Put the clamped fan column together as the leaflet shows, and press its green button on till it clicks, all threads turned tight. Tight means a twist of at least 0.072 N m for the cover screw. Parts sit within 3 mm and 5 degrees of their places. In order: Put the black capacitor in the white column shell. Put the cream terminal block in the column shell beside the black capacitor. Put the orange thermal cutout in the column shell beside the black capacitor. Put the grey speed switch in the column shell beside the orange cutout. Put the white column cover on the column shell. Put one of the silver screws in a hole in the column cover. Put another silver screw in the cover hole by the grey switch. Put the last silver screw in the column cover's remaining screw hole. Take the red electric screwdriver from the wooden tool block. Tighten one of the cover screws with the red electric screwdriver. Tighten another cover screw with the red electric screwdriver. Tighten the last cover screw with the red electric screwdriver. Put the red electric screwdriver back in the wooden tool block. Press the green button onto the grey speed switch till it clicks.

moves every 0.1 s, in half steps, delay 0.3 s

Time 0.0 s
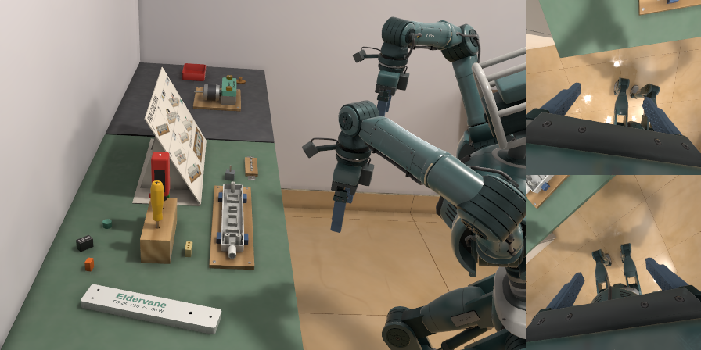C529 R580632572500600500533500594110e636593619 L548654491500600500532500595110e592608431

hold
R500496500 L500496500
R500486500e500486500 L500484500e500486500
R500470500e500468500 L500470500e500468500
R500456500e500456500 L500456500e500456500
R500446500e499454498 L500448500e501452502
R500446500e499454498 L500446500e501452502
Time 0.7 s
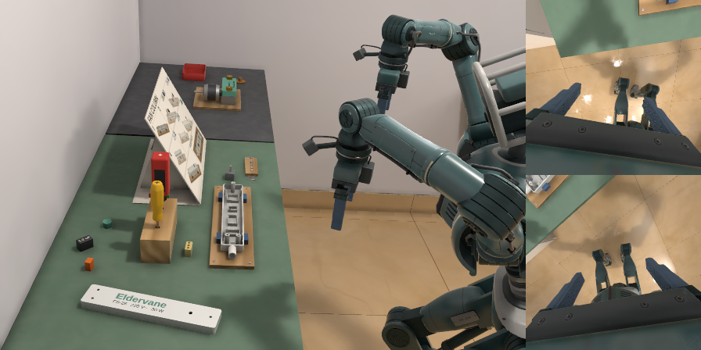C529 R580629572500600500533500594110e636590619 L548650491500600500532500595110e592605431

R500450500e499454498 L500450500e501454502
R500456500e500456500 L500456500e500456500
R500460500e500456500 L500458500e500456500
R500458500e500456500 L500458500e500456500
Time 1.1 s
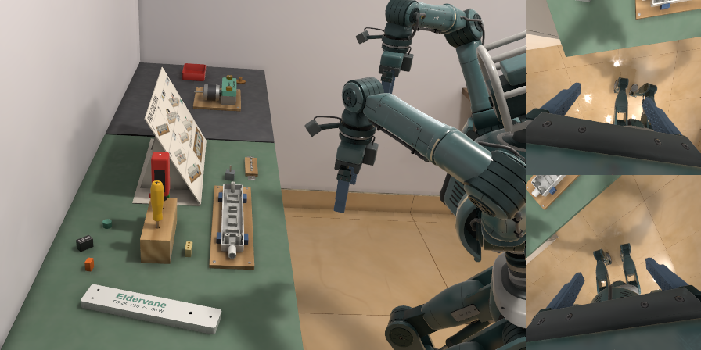C529 R580618572500600500533500594110e636580619 L548639491500600500532500595110e592595431

R500456500e500456500 L500458500e500456500
R500456500e500456500 L500456500e500456500
R500458500e500456500 L500456500e500456500
R500462500e501458502 L500462500e499458498
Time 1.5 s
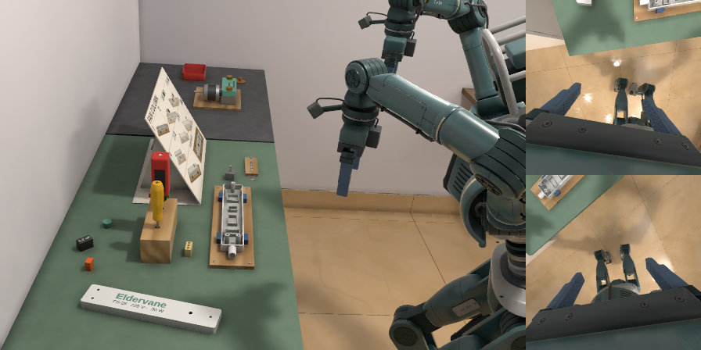C529 R580609572500600500533500594110e636571619 L548630491500600500532500595110e592586431

R500474500e501462504 L500474500e497466497
hold
hold
hold
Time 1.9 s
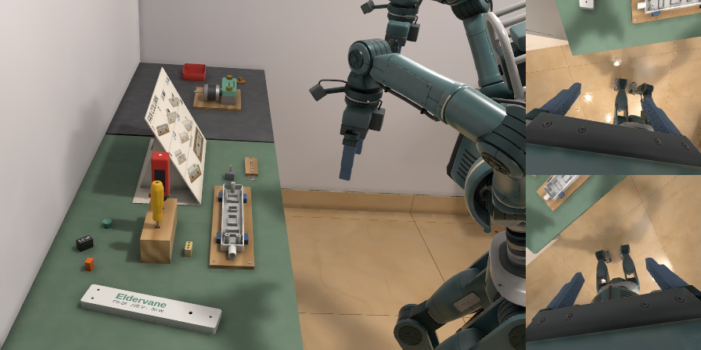C529 R580601572500600500533500595110e636562619 L548623491500600500532500595110e592577431

hold
hold
R510514518 L500498500500500500460
R516534538 L500500500500500500460
R526552559 L501500502500500500460
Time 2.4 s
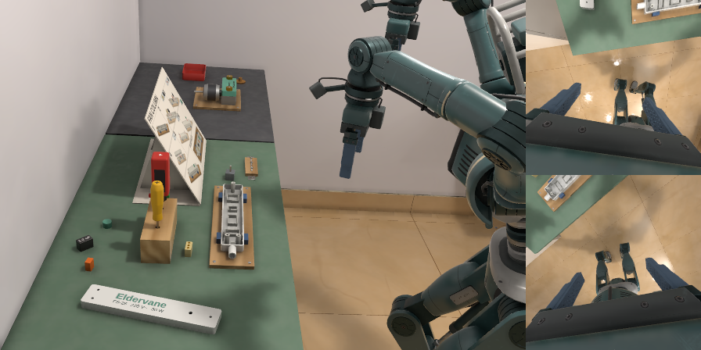C529 R580601572500600500533500594110e636562619 L548623491500600500532500595110e592577431

R530562568e539528566 L501500502500500500460
R534566573e545532567 L500500500500500500460
R534566573e545538564 L500498500500500500460
R533566574e544544562 L500500500500500500468
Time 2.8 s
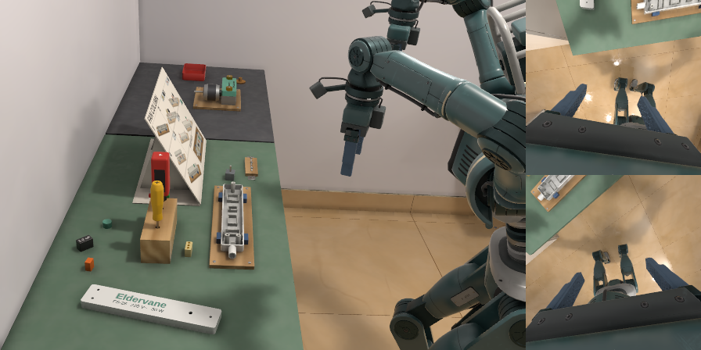C529 R584609581500600500533500595110e641566630 L548623491500600500532500595082e592577431

R533568574e544550562
R534566573e538566567
R534566573e538574565
R533566574e546574555
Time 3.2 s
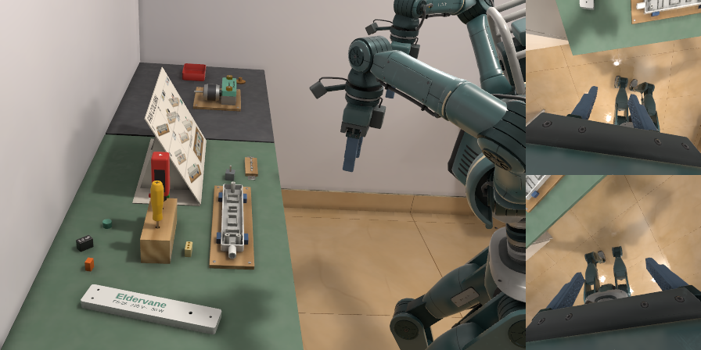C529 R590623596500600500533500595110e650575644 L548623491500600500532500595046e592577431

R533568574501500502500e553570545
R533568574e556572539 L500498500
R533566574
R533566574e554590531
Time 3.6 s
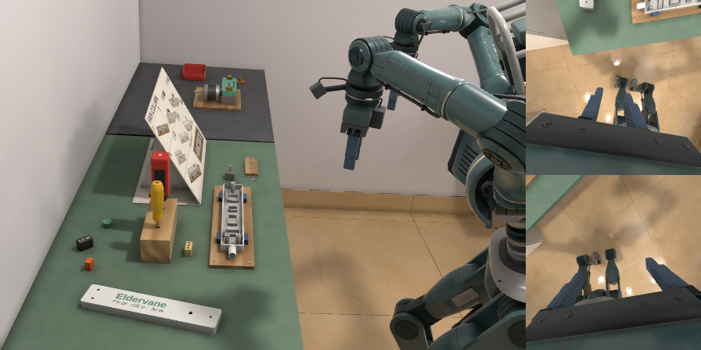C529 R598637611500600500533500595110e660591656 L548623491500600500532500595037e592577431

R533566574
R534566573
R533564571
R528556562
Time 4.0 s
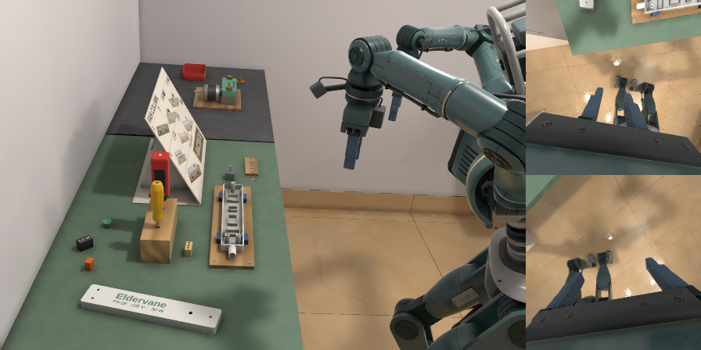C529 R604652627500600500532501595110e672609662 L548623491500600500532500595037e592577431

R522544549
R512526527
R503508510
hold
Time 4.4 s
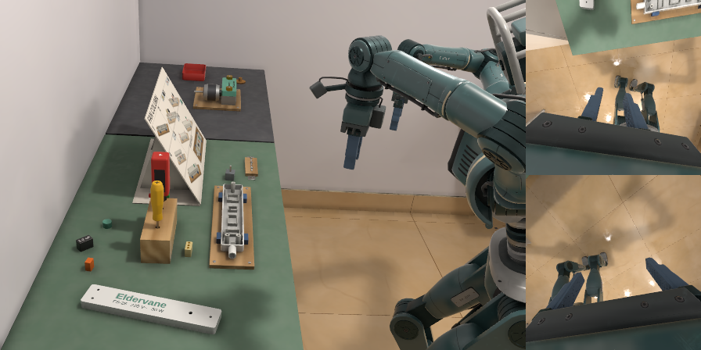C529 R610663639500600499532501595110e680620663 L548622491500600500532500595037e592577431

hold
hold
hold
L499500498
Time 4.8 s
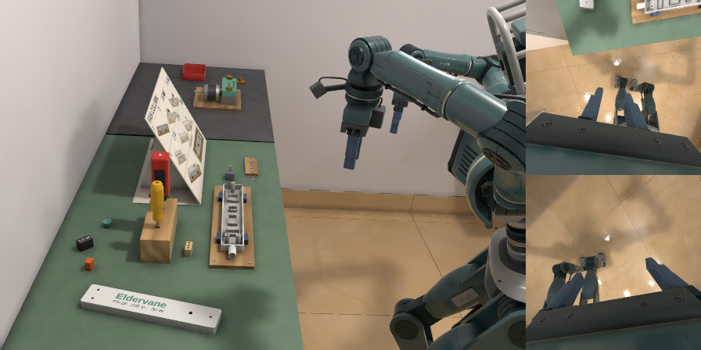C529 R612666643500600500532500595110e683624663 L548623491500600500532500595037e592577431

L496500495501496502500
L491498486501492502500
L485494476504488502500
L478492464508482504500e516510479
L475494454509476505500e521514472
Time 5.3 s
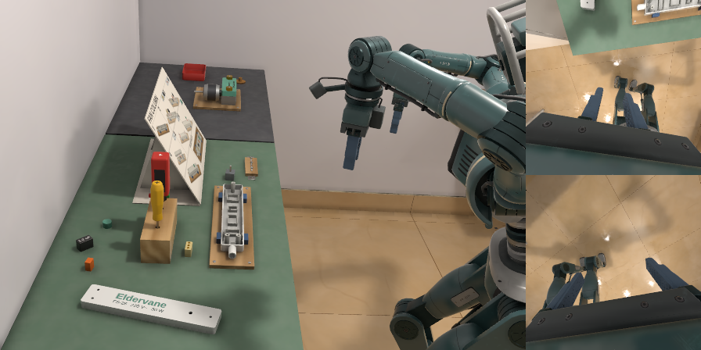C529 R612666643500600500532500595110e683624663 L547623491499600501531500595037e592577431

L471496443511470504500e523520468
L466498434514466504500e525528464
L463502424515462503500e527534460
R500500500 L464508416515460503500e525542458
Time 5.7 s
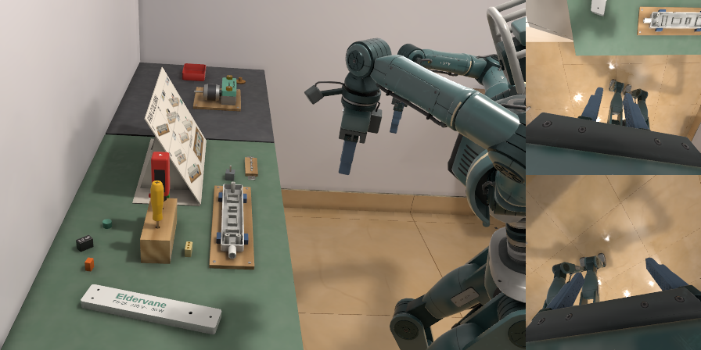C529 R612666643500600500532500595110e683624663 L542621481496600507514494599037e596581425

L466518409517458502500e524550457
L466528406520456499500e524556457
L468540407523454496500e519562461
L469554412523454494500e512570464
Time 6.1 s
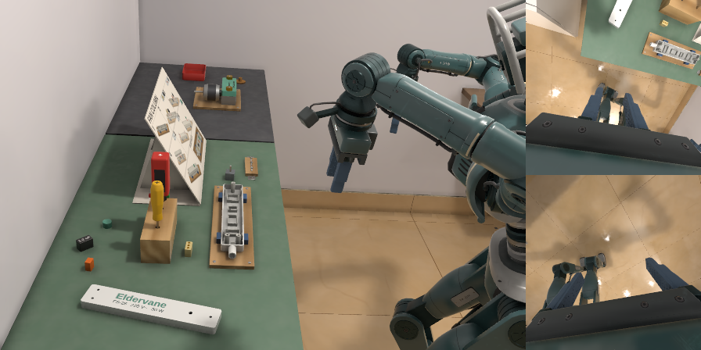C529 R612666643500600500532500595110e683624663 L536622466491598516490483598037e600586418

L471568421521456491500e506576469
L470580432521460488500e496578477
L468594446521462485500e489584483
L468602464519466482500e478582492
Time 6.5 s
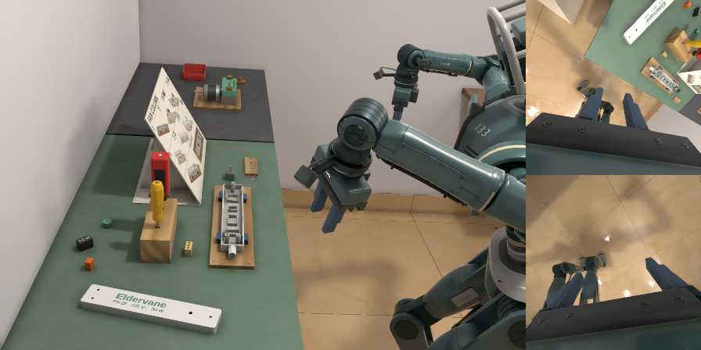C529 R612666643500600500532500595110e683624663 L528633446487594530455467583037e604604408

L468608483515470480500e470578499
L467610501511474478500e461574509
L464606522509480480500e452570517
L462602536505484478500e446562526
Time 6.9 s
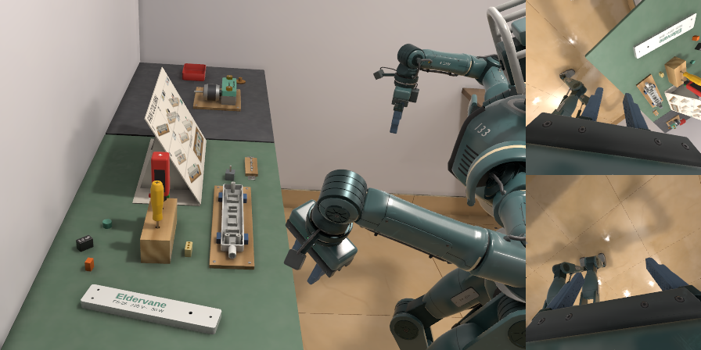C529 R612666643500600500532500595110e683624663 L522654437490591541432464564037e600621406

L461592547501488479500e438548535
L461578556496492483500e435536541
L460568562490494485500e435526546
L461556563487496487500e437518549
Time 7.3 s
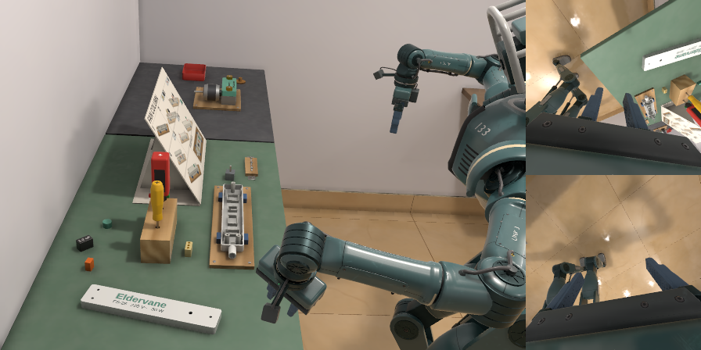C529 R612666643500600500532500595110e683624663 L514675444499590544420472554037e589634412

L462542560484498490500e441508551
L461530556479500494500e441496554
L460518549477500498500e447486552
L460506543477500501500e456482550
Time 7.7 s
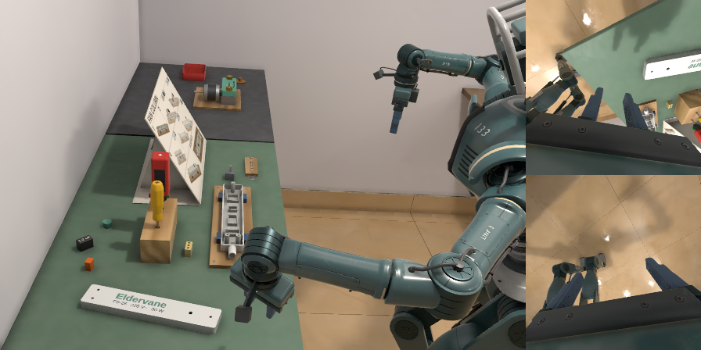C529 R612666643500600500532500595110e683624663 L505687457507593537416485553037e576638422

L463498533477500504500e460478546
L463492528477498504500e463474546
L465486521478498505500e468472542
L468482518479498507500e474472537
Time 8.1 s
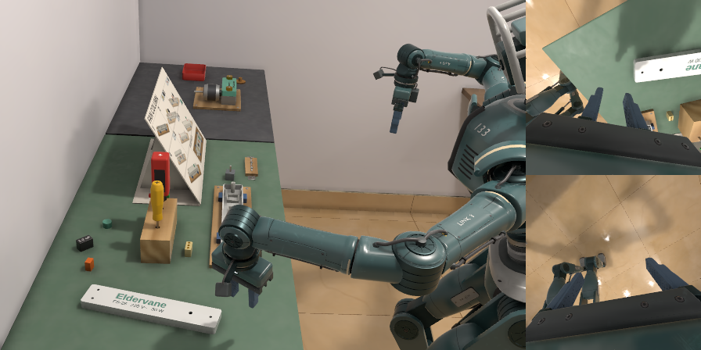C529 R612666643500600500532500595110e683623663 L497689466507597521416494554037e565634433

L472480513482500507500e480476532
L476480509485500507500e486480524
L481482505489498506500e490482516
L487488503491498505500
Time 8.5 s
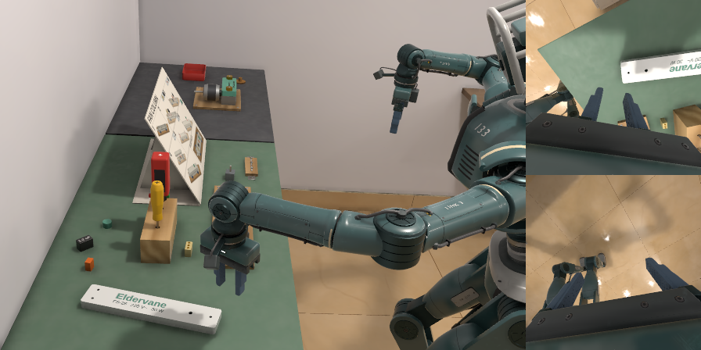C529 R612666643500600500532500595110e683624663 L491685469503600507416499554037e559629441

L491494502
hold
hold
hold
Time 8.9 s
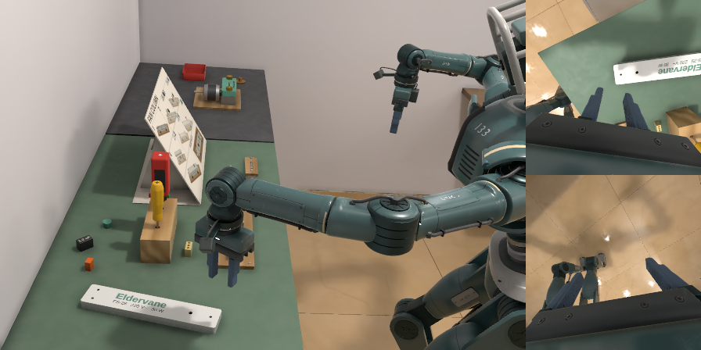C529 R612666643500600500532500595110e683624663 L487682470500600500415500553037e558626444

B502501499
B509503495
L500500500 B521505490
B534508484
B545511479
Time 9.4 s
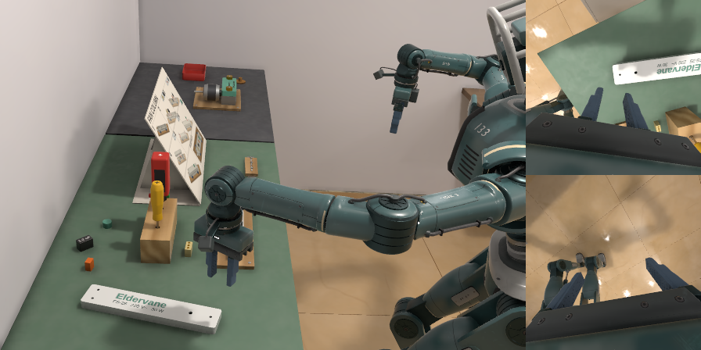C529 R611666643500600500533500594110e682624662 L486682471500600500416500554037e556626444

B553514475
B559516472
B564516469
B566516468
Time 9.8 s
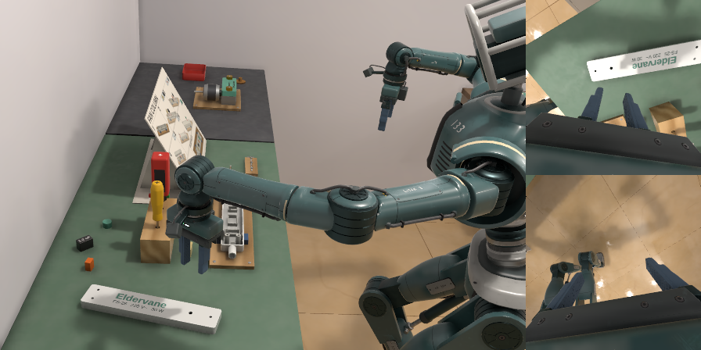C529 R600666647500600500538500592110e672624663 L466682482500600500419500558037e534626452

B566516468
B563516470
B558514472
B550513476
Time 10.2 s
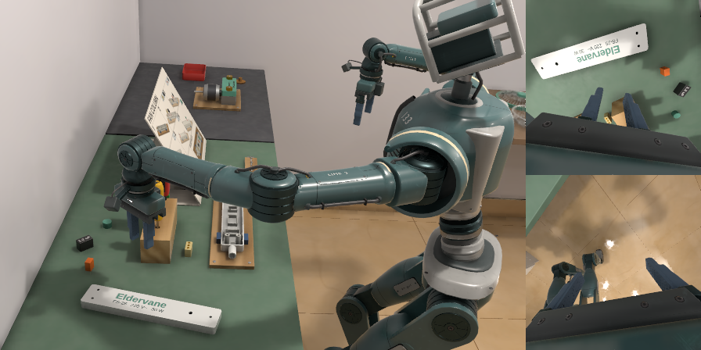C529 R583666655500600500546500589110e657624663 L434682503500600500424500565037e500626466

B541511480
B531508485
B519505490
hold
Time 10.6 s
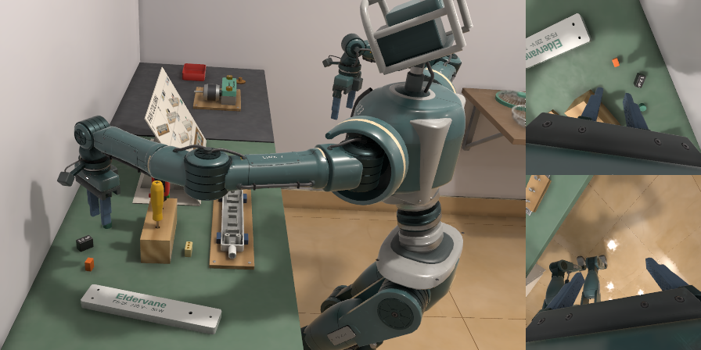C529 R570666662500600500553500585110e644624665 L411683521501600500429500571037e473626480

hold
hold
hold
hold
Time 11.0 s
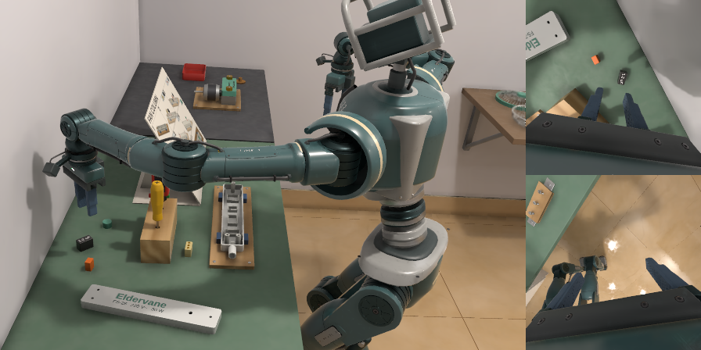C529 R568666663500600500554500584110e641624666 L406682525500600500431500572037e468626483

hold
L500502500
L494520505
L486542511
L481564518
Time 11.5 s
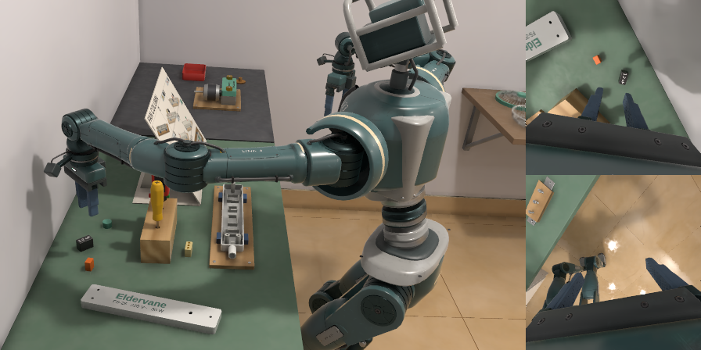C529 R568666663500600500554500584110e642624666 L406682525500600500430500572037e468626483

L478574521
L483570517
L489556509500500503500
L495532504
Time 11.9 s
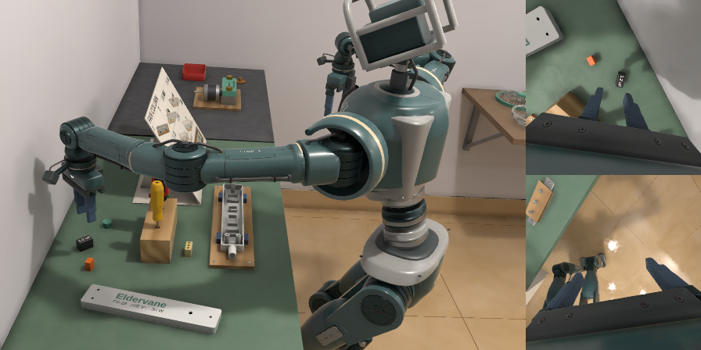C529 R568666663500600500554500584110e642624666 L403692528501600500431500572037e466632491

hold
L500500500
hold
L500502500
